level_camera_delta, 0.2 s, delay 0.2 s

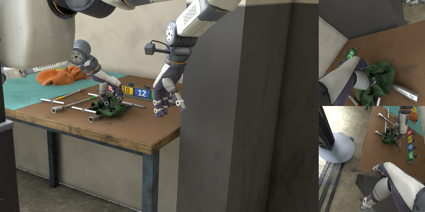R 42 336 1054, 25 92 -29, -56 39 73, 96, tips 15 -12 123, 21 106 124, 4 106 125, -13 107 122, -28 104 102. L -161 410 1318, 0 100 0, -95 0 -30, 3, tips 18 -41 123, 21 -60 126, 4 -59 125, -13 -54 122, -28 -55 109. Camera 439, 1 29 96, 100 -3 0

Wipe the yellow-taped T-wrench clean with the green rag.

R501501501500500500500t500500500r500500500 L546504571500500501497t500483492i499516494m500505498r500500500
